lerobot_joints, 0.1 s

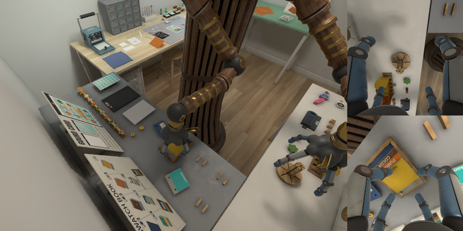R joints -74 47 115 114 -42 -89 -9, 494 -244 51, 0 0 -100, 76 -65 1, 94, tips 0 -57 179, 57 0 179, 0 57 179, -57 0 179. L joints 55 54 -82 102 56 -103 130, 661 285 213, 0 0 -100, 0 -100 0, 195, tips 0 110 179, 110 0 179, 0 -110 179, -110 0 179. Torso joints 506. Base. Camera 927 -275 859, -62 3 -78, 1 100 3
{"right_j1.pos": -74.1, "right_j2.pos": 47.5, "right_j3.pos": 115.0, "right_j4.pos": 114.3, "right_j5.pos": -41.7, "right_j6.pos": -89.3, "right_j7.pos": -9.3, "right_grip.pos": 48, "right_thumb_x.pos": 0.0, "right_thumb_y.pos": -57.3, "right_thumb_z.pos": 178.5, "right_index_x.pos": 57.2, "right_index_y.pos": 0.2, "right_index_z.pos": 178.6, "right_middle_x.pos": -0.2, "right_middle_y.pos": 56.8, "right_middle_z.pos": 178.8, "right_ring_x.pos": -56.9, "right_ring_y.pos": -0.2, "right_ring_z.pos": 178.6, "left_j1.pos": 55.2, "left_j2.pos": 54.3, "left_j3.pos": -82.2, "left_j4.pos": 101.9, "left_j5.pos": 55.7, "left_j6.pos": -103.1, "left_j7.pos": 130.1, "left_grip.pos": 100, "left_thumb_x.pos": 0.0, "left_thumb_y.pos": 109.8, "left_thumb_z.pos": 178.8, "left_index_x.pos": 109.8, "left_index_y.pos": 0.0, "left_index_z.pos": 178.8, "left_middle_x.pos": 0.0, "left_middle_y.pos": -109.8, "left_middle_z.pos": 178.8, "left_ring_x.pos": -109.8, "left_ring_y.pos": 0.0, "left_ring_z.pos": 178.8, "t1.pos": 505.9, "forward.pos": 0.0, "left.pos": 0.0, "turn_left.pos": 0.0}

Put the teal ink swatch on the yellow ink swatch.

{"right_j1.pos": -70.9, "right_j2.pos": 44.4, "right_j3.pos": 107.0, "right_j4.pos": 110.7, "right_j5.pos": -41.9, "right_j6.pos": -93.2, "right_j7.pos": -20.0, "right_grip.pos": 46, "right_thumb_x.pos": 0.0, "right_thumb_y.pos": -56.3, "right_thumb_z.pos": 178.5, "right_index_x.pos": 56.2, "right_index_y.pos": 0.2, "right_index_z.pos": 178.6, "right_middle_x.pos": -0.2, "right_middle_y.pos": 55.8, "right_middle_z.pos": 178.8, "right_ring_x.pos": -55.9, "right_ring_y.pos": -0.2, "right_ring_z.pos": 178.6, "left_j1.pos": 55.1, "left_j2.pos": 54.4, "left_j3.pos": -82.1, "left_j4.pos": 101.8, "left_j5.pos": 55.8, "left_j6.pos": -103.2, "left_j7.pos": 130.1, "left_grip.pos": 100, "left_thumb_x.pos": 0.0, "left_thumb_y.pos": 109.8, "left_thumb_z.pos": 178.8, "left_index_x.pos": 109.8, "left_index_y.pos": 0.0, "left_index_z.pos": 178.8, "left_middle_x.pos": 0.0, "left_middle_y.pos": -109.8, "left_middle_z.pos": 178.8, "left_ring_x.pos": -109.8, "left_ring_y.pos": 0.0, "left_ring_z.pos": 178.8, "t1.pos": 504.5, "forward.pos": 0.0, "left.pos": 0.0, "turn_left.pos": 0.0}
